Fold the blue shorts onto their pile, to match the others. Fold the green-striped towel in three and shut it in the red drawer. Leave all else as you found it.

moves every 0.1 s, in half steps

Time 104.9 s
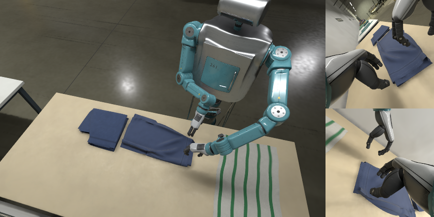C552 R544743398496600494438493422046t515516624i521577626m504578626e532713485 L539742362493600502597507476048t515484625i521422625m504422625e626669378

R500504500 L500504500e502518503
R500518500e500518500 L500518500e507550510
R500534500e500534500 L500536500e510580513
R500548500e500544500 L500550500e507592515
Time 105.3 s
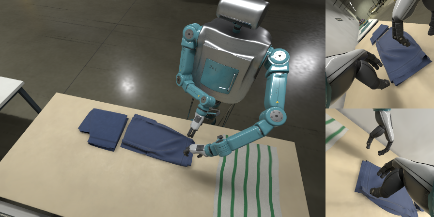C552 R544748398496600494438493422046t515516624i521577626m504578626e532717485 L539747362493600502597507476048t515484625i521422625m504422625e627678380

R500556500e498546501 L500556500e502592519
R498550501e498544501 L500550500500500500500e501578514
R498542501e499544498 L500542500e500566507
R500540500e499544498 L499540498e502564506
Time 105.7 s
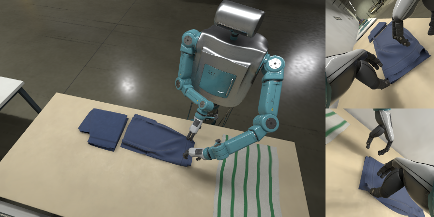C552 R544758398496600494438493422046t515516624i521577626m504578626e531726486 L540758362493600502597507476048t515484625i521422625m504422625e627695383

R500540500e499544496 L500542500e502566509
R500534500e499544496 L500534500e502564509
R500520500e498536494 L500520500e502556506
L500506500e500534507
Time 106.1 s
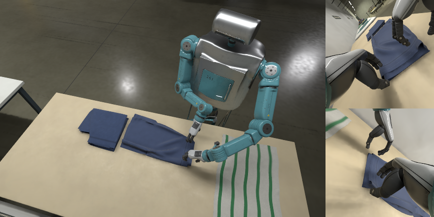C552 R544764398496600494438493422046t515516624i521577626m504578626e531735485 L540764362493600502597507476048t515484625i521422625m504422625e628708385

hold
hold
hold
hold
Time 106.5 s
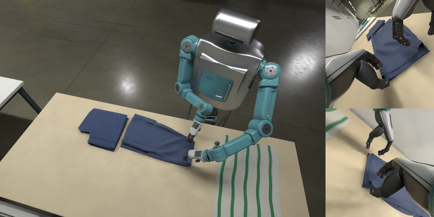C552 R544764398496600494438493422046t515516624i521577626m504578626e531736485 L540763362493600502597507476048t515484625i521422625m504422625e628710385

R497506500 L497506502
R497512500 L495510506
R496518501 L493516510
R496520501498502501500 L493520510500500503500
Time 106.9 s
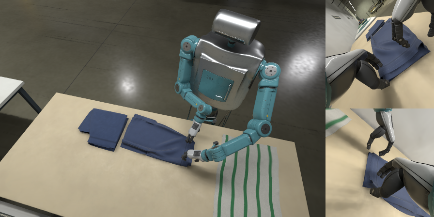C552 R544766398496600494438493422046t515516624i521577626m504578626e531736485 L539765363493600502597507476048t515484625i521422625m504422625e627710386

R496522501 L494522509
R497524500498500501500 L495524506
R497524500 L494526505
R499524498 L495526504501500502500
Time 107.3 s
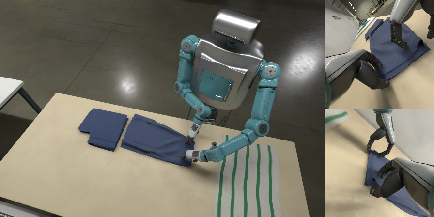C552 R543771398495600493438492422046t515516624i521577626m504578626e531736487 L537770364492600502597508476048t515484625i521422625m504422625e625712388

R499522498 L496524501
R500522497 L497522500
R499518498 L498518501
R499514498 L500516500
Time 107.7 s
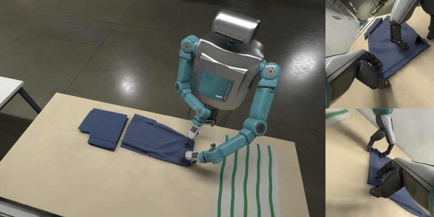C552 R543775398495600493438491422046t515516624i521576626m504577625e531737487 L537775365491600502597509477048t515485625i521422625m504422625e623714389

R500510500
Ri501501500 L500510500
hold
hold
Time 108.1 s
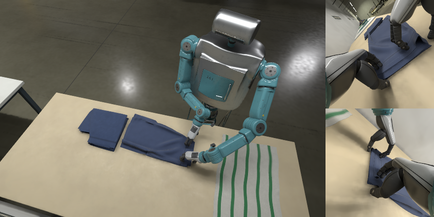C552 R543775398495600493438491422046t515516624i521577626m504577625e531737487 L536775364491600502597509477048t515485624i521422625m504422625e623713390

R499510498503500498500 L500510500499500496500t500499500i499500500
R499510498506500495500t500502501i500499500m500498500 L500510500498500494500t500497500i499502500m500502500
R499510498t501505500i500497500 L498510501499500496500t500494500i500503500m500501500
R498510497t501512498i500492499m500496499 L498508501t501487498i500507499m500503499
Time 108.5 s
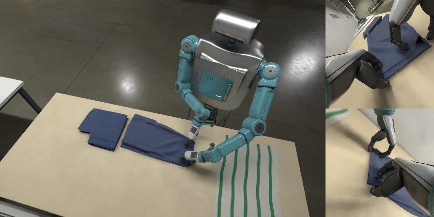C552 R543775397497600495437494422041t515519624i521575625m504576625e531736486 L536775365494600501597506477043t515482625i521424625m504424625e622713389

Rt502521495i500486497m500493498 L498508501t501478496i500513498m500506499
R497510500t500499500i500499500m500499500 L497508500t502471491i499520495m500510498
R498510501t499498501i500500501m500500501 Lt502475491i499519495m500510498
R498508501503500500500t500507499i500493499m500497500 L502508499t501486495i500513497m500508499
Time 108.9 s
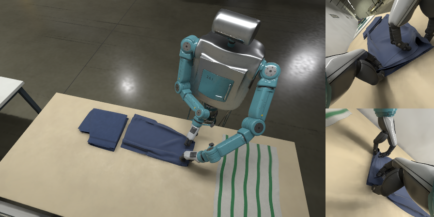C552 R542775396497600494437494422030t516526623i521570624m504572624e531736486 L535775365494600502597507477005t517456618i520438622m504433623e621713390

R497510500t502523493i500485496m500492498 L500506497500500500500t500498500i500506499
R496510498t503527490i499481494m500490497 L499506498t500501502i500505500m500503501
R497508500500500500500i499483495m500491498 L500508500500500500500t499502502i500503500
R498508501t501510496i499486496m500494499 L499508498500500500500t499503502i500502500
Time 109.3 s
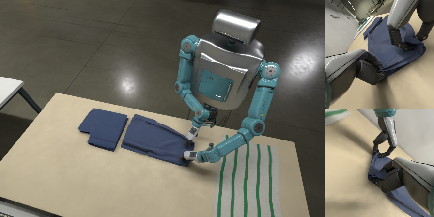C552 R542775396496600493437492422001t517546618i520561623m504563622e531736486 L534775365493600502597508476006t517459621i521440623m504437623e621713390

R498508501501500502500t501509497i500486496m500495499 L499508498500500500500t499502502m500501501
R497508500501500502500t501510496i500485495m500494499 L497508500501500502500t499500501m500501501
R497508500i500485495m500494499 L497508500t500493498i500505499m500503500
R497508500498500501500t502512495i499485495m500493499 L497508500500500503500t500489496i500507498m500504499
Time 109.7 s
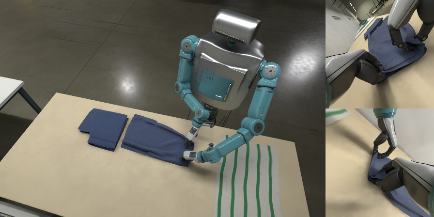C552 R541775395495600493438491422000t516545619i521560624m504561623e531736486 L534775365491600502597509476005t517460622i521442623m504439624e620713390

R497508500t502513495i499485495 L497508500t501482493i499512496m500506498
R497508500500500503500t502515494i499484494m500493498 L497508500501500502500t502481492i499513496m500507498
R496510498500500503500t502517492i499483493m501492497 L497508500501500502500t502480491i499515495m500507498
R496510498500500503500i499482493 L497508500500500503500t502479490i499516494m500507498
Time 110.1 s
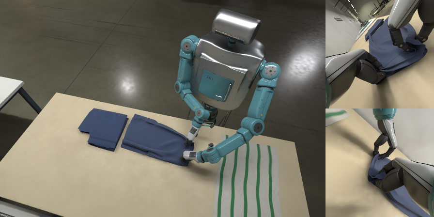C552 R541775395493599490438488422000t516545620i520559624m504560624e531736486 L533775365489599503596512476001t517459622i521443624m504443623e620713391

Rt502518492 Lt502477489i499517493m500507497
Rm500492497 L500510500501500502500m500507497
R496510501i500481492 Li500518493
Rt503519491m500491497 Lt503476488m501507497
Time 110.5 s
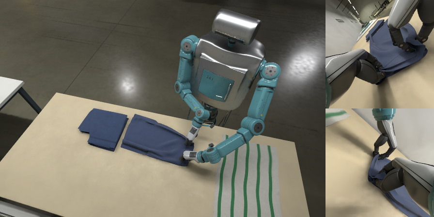C552 R541775395493599490438488422000t516545620i520559625m504560624e531736486 L533775365487599503596513476000t517459622i521443624m504444623e620714391

hold
R496510501 L500510500500500497500m501507498
Ri500480492m501491496 Li497518492
Lt501475488
